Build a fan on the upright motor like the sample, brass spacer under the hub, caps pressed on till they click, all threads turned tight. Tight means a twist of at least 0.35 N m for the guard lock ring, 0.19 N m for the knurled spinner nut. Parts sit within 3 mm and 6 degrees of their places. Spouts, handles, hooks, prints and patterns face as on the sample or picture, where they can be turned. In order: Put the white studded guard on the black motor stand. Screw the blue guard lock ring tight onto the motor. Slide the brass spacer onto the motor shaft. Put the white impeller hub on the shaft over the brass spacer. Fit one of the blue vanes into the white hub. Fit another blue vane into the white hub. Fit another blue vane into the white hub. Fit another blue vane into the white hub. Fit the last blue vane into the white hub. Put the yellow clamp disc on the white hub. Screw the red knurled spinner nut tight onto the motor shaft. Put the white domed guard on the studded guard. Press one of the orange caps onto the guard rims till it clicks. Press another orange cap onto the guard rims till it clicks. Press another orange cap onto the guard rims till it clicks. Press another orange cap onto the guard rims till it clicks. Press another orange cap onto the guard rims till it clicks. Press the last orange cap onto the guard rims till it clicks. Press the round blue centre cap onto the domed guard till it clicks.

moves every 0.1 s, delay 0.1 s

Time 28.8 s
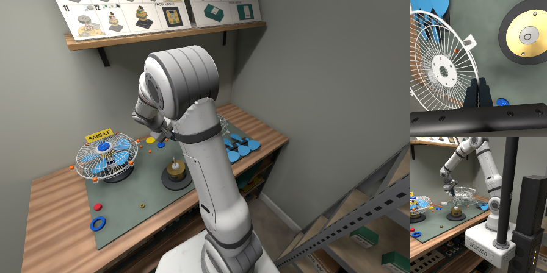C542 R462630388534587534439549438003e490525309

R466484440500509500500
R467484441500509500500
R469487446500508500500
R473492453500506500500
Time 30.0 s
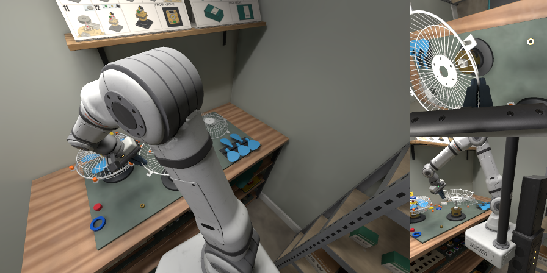C542 R439625348540588527427548451003e484523294

R500525500500500499500
R500527499
R500527499
R500524499500500500500
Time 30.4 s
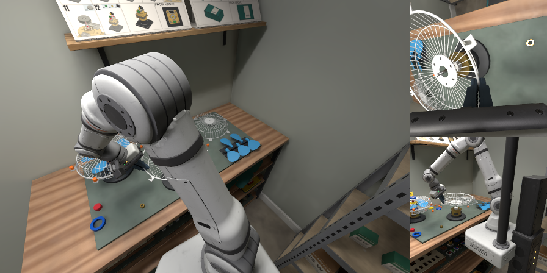C542 R439635348540588526428548451003e479525297

R500517499
R500511500
R500508500
R500508500
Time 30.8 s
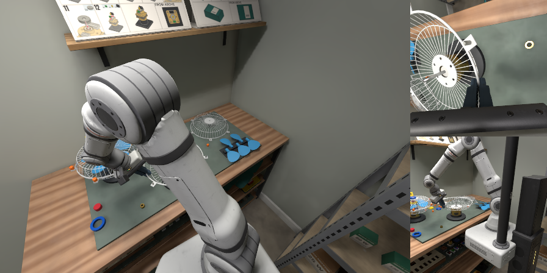C542 R439643348540588526427547450003e475528299

R500507500
R500506500
R501504499
hold
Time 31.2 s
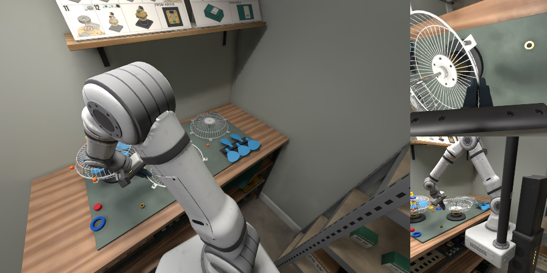C542 R439646348540588526427548450003e473529300

hold
R500499500
R500500500500500500519
hold
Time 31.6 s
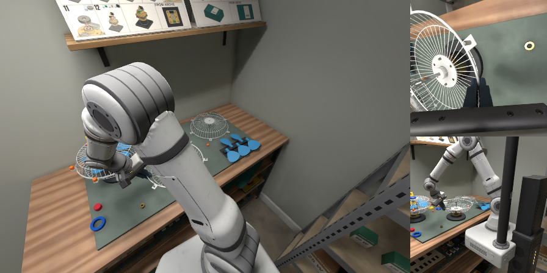C542 R439647348540588526427548450003e473529300

hold
hold
hold
hold
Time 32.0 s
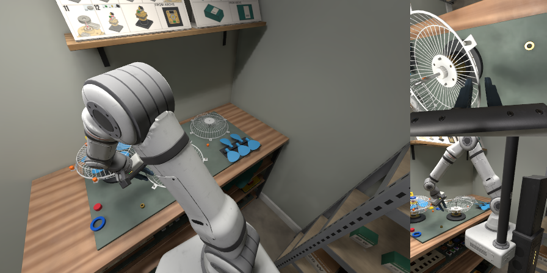C542 R439647348540588526428548450022e473529300

R494485496
R485473490499500500540
R471477477497496504540
R458492466494492508540
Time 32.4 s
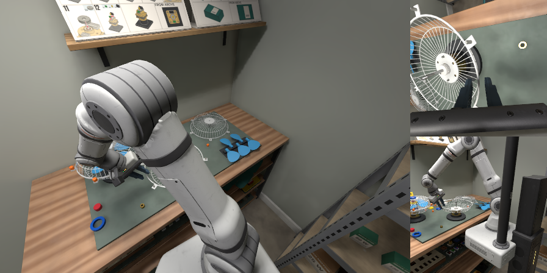C542 R434640345539588526427547449022e474528298

R449508458491489512540
R444520454488487514537
R443526452486486514500
R443526453486486513500
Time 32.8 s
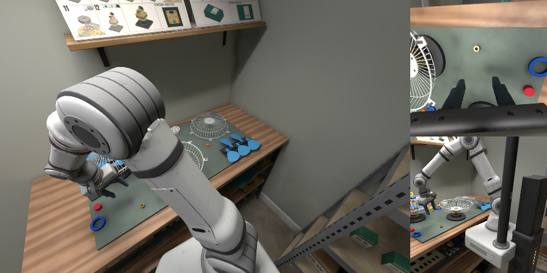C542 R412644326519597517431526432053e471528293

R448527456487486512500
R455528462488488510500
R472527476492493507500
R488523491496497504500
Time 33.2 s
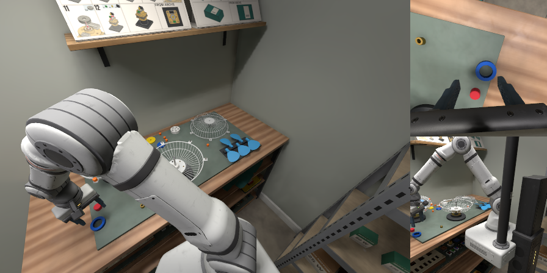C542 R392656309503600502443503418068e460535291

R497514498
hold
hold
hold
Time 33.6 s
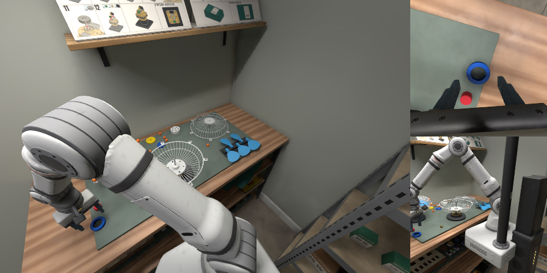C542 R390661308500600500444500417068e456538291

R501508500
R501516500
R501521500
R501521499
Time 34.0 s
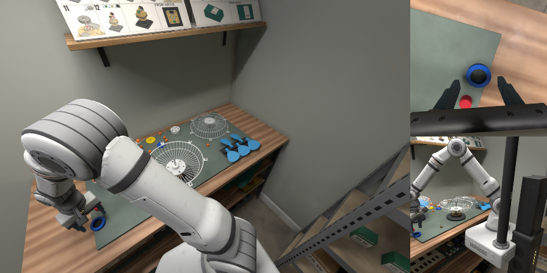C542 R391665308500600500444500417068e454539292

R500518499
R500512500
R500506500
hold
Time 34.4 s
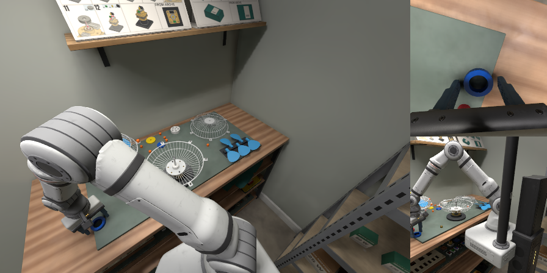C542 R391672308500600500444500417068e450543292

hold
R500499500500500500460
R500499500500500500460
R500500500500500500460
R500500500500500500460
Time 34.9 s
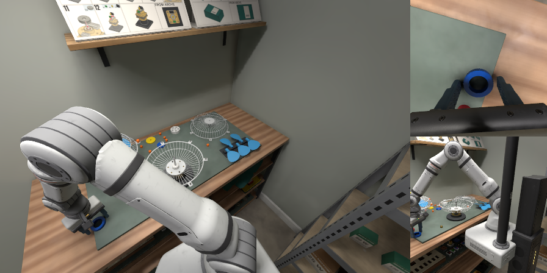C542 R391672308500600500444500417061e450543293

R500500500500500500460
R500499500500500500490
R500500500500500500490
R500500500500500500490
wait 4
R500489500
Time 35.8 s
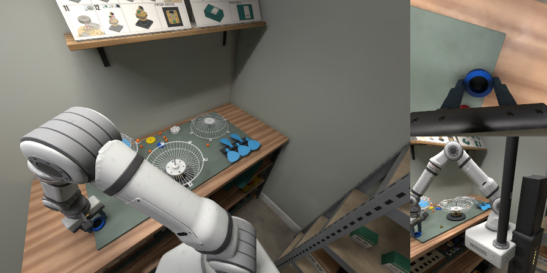C542 R391672308500600500444500417052e450543293

R502478501500499500500
R510467507500491500500
R519461515500482500500
R529457524500472500500
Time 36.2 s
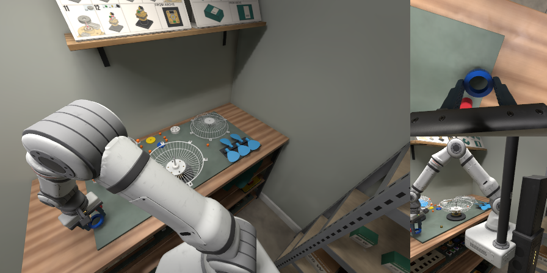C542 R392664309500600500449500414052e455538292

R537458529500465499500
R541459531500462499500
R541460532500461499500
R541460532501461500500
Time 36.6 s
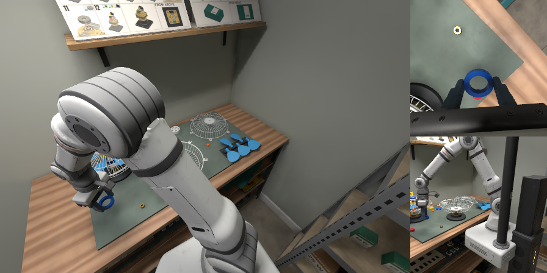C542 R407646320500600500494500400051e473527294

R541461532501461500500
R541466532501460499500
R541474532501460499500
R541485533501460499500
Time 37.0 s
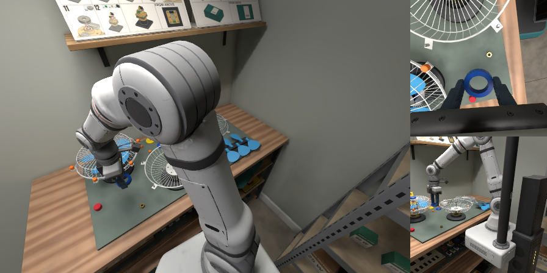C542 R424629334500600500550501413051e491520292

R541493533500460499500
R541498533500461499500
R541500533501461500500
R541500532501460500500
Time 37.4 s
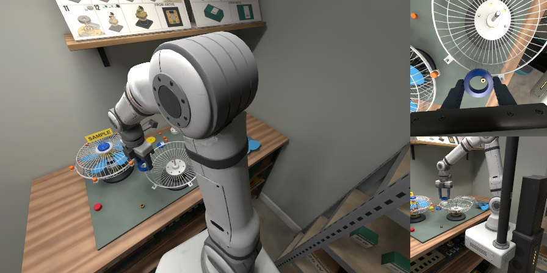C542 R442625348500600500590500456051e500519292

R541501531501461499500
R537503529501464499500
R531505525501470499500
R519510516500481500500
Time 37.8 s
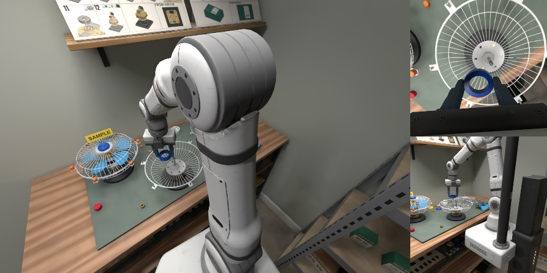C542 R459626361499600501599501510051e504518295

R509514508500491500500
R502511503
hold
R500500499
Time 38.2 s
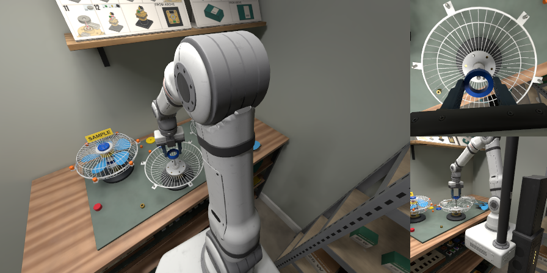C542 R464630365499600501596501528051e504519298

hold
R500501500
R500509500
R500517500
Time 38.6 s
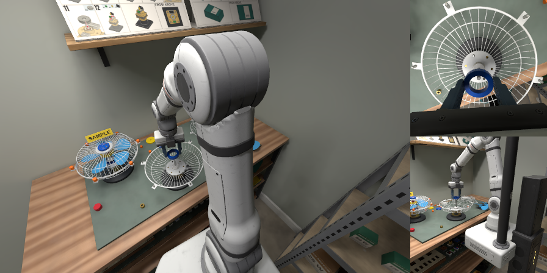C542 R464630365499600501596501528051e504519298

R500525500500499500500
R500528500
R500529499
R500525500
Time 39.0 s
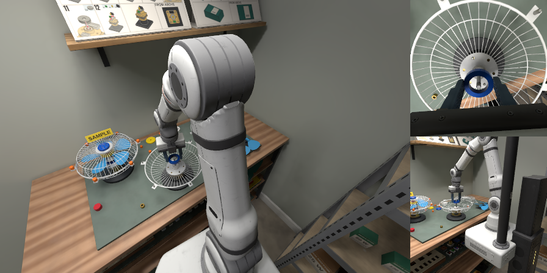C542 R464640365499600501596501529051e500521304

R500518500
R500512500
R500508500
R500506500
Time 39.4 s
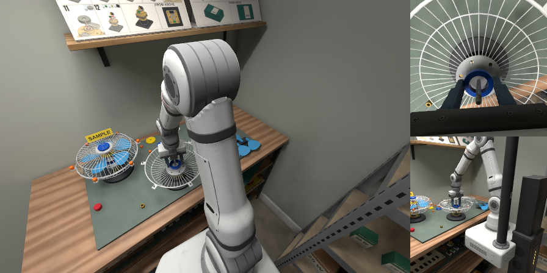C542 R464649365499600501596501529051e497523309

R500503500
R500501499
hold
hold
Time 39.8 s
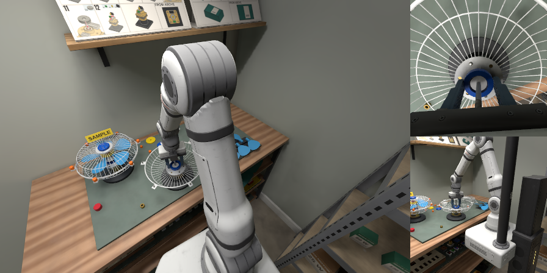C542 R464650365499600501596500529051e497524310

R500500499500525500500
R500500499500550500500
R500500499499560500500
R500500499499561500500
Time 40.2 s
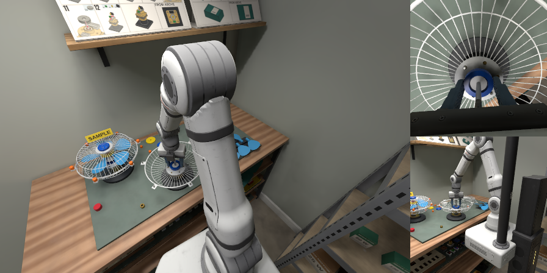C542 R464651365500600501599500483051e497524310

R500500499500561500500
R500500499500560500500
R500500499500560500500
R500500499500561501500
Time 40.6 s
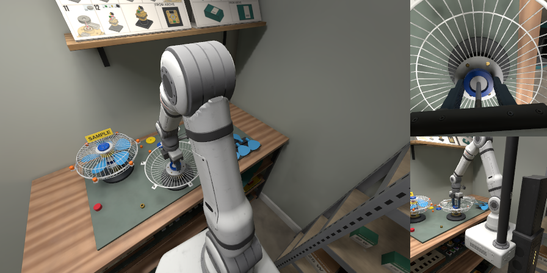C542 R464651365501600501548501413051e496524310

R500500499500561501500
R500500499500561500500
R500500499500561500500
R500500499500560501500
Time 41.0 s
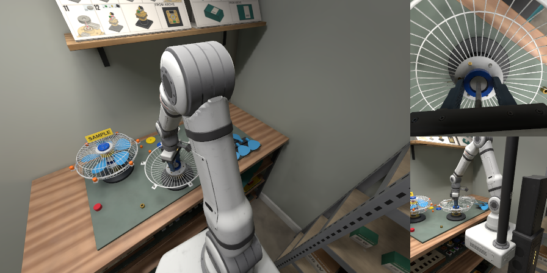C542 R464651365501600500461500408051e496524310

R500500499500560500500
R500500499500561500500
R500500499500561500500
R500500499500561500500
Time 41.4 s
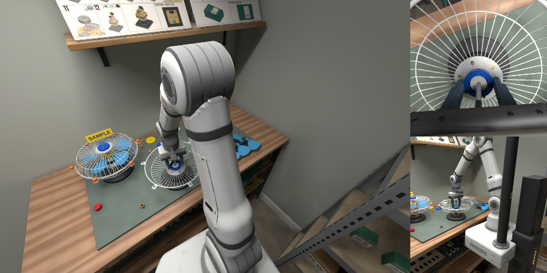C542 R464651365501600500404500472051e496524310

R500500499500561500500
R500500499500561500500
R500500499500561500500
R500500500500561500500
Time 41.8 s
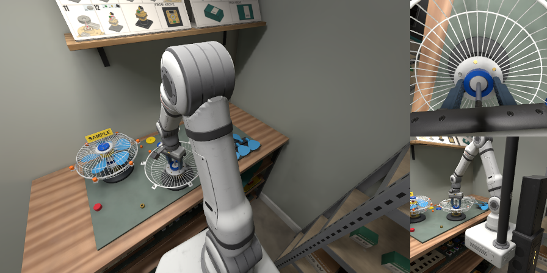C542 R464651365500600499418500558051e496524310

R500500500500560500500
R500500500500560500500
R500500500500561500500
R500500499500561500500
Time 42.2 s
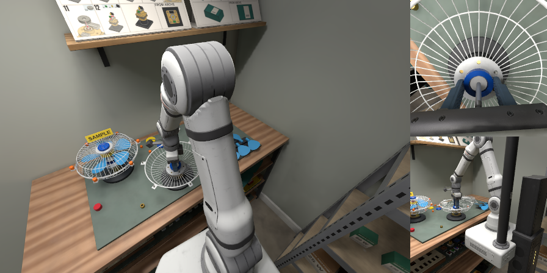C542 R464651365500600500494500600051e496524311

R500500499500561500500
R500500499500557500510
R500500499500536500509
R500500499500513500500
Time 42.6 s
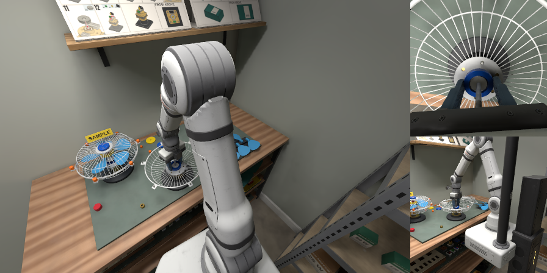C542 R464651365499600500570500571052e496524310

hold
R500499501500496500500
R500499501500475500500
R500499500500452500500
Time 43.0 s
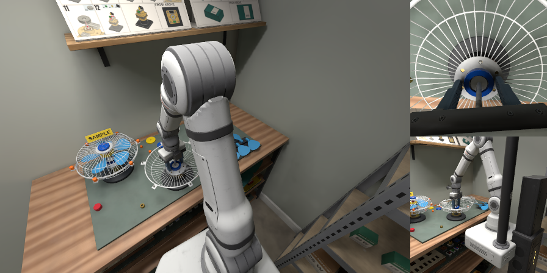C542 R464651365500600500569500572060e496524310

R500500500500441500500
R500500500500440500500
R500500500500440500500
R500500500500439500500
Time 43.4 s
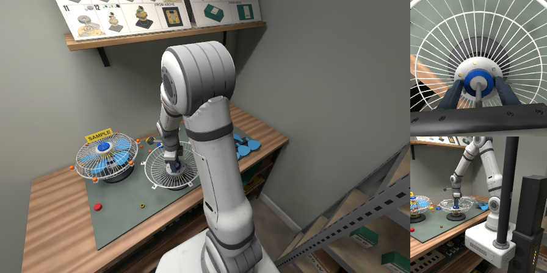C542 R464651365500600500491500600060e496524310

R500500500500439500500
R500500500500439500500
R500500499500440500500
R500500499500440500500
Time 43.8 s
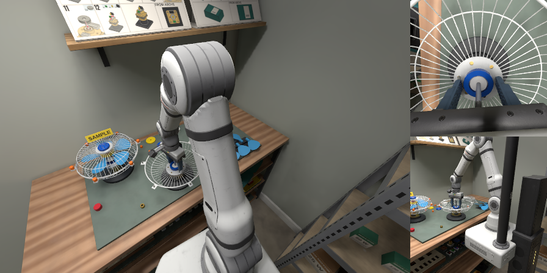C542 R464651365500600500416500555060e496524310

R500499500500439500500
R500499500500439500500
R500500500500440500500
R500500500500440500500
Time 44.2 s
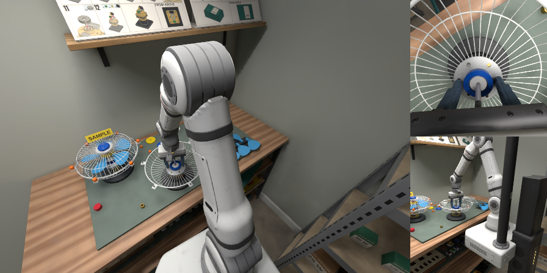C542 R464651365500600500405500469060e496524310

R500500500500439500500
R500500500500439500500
R500500500500439499500
R500500500501439500500
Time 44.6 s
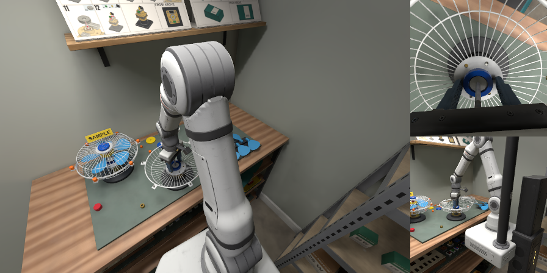C542 R464651365500600500465500406060e496524310

R500500500500440500500
R501499500500440500500
R500499500500439500500
R500500500500439500500
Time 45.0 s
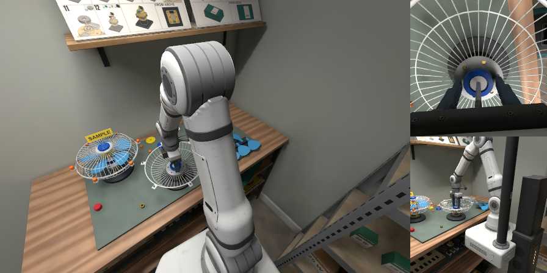C542 R464651365500600500551500414060e496524310

R500500500500440500500
R500500500500440500500
R500500500501439500500
R500500500501443500460
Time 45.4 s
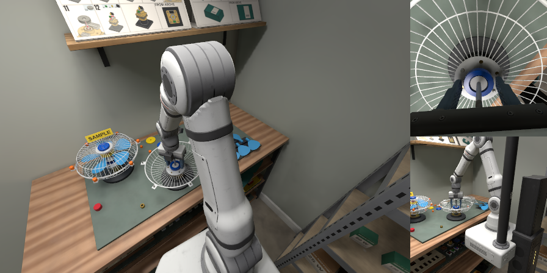C542 R464651365500600500599500486060e496524310

R500500500500464500460
R500500500500487500460
R500499500500498500460
R500499500500500500490
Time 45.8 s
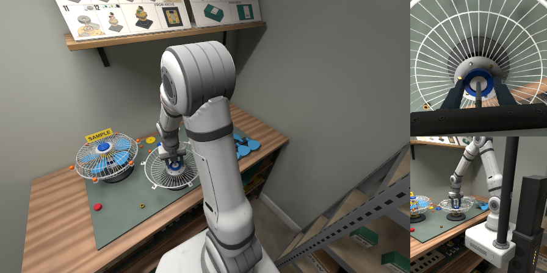C542 R464651365500600501596500529052e496524310

R500499500500501500490
R500499500500501500490
hold
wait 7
R500499500500525500500
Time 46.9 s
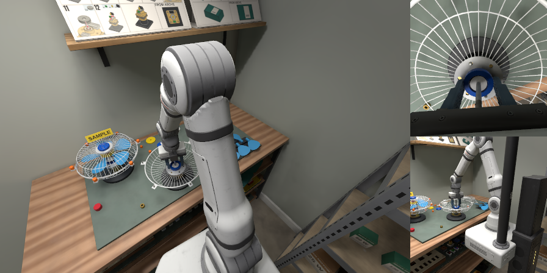C542 R464651365500600501596500529052e496524310

R500499500500550500500
R500499500500560500500
R500499500500560501500
R500499500500560501500
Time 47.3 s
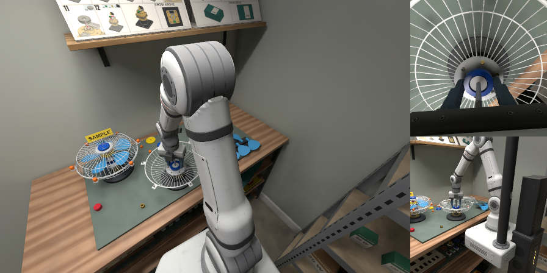C542 R464651365500600501596500472052e496524310

R500499500500560500500
R500499500500561500500
R500499500500561501500
R500499500500561500500
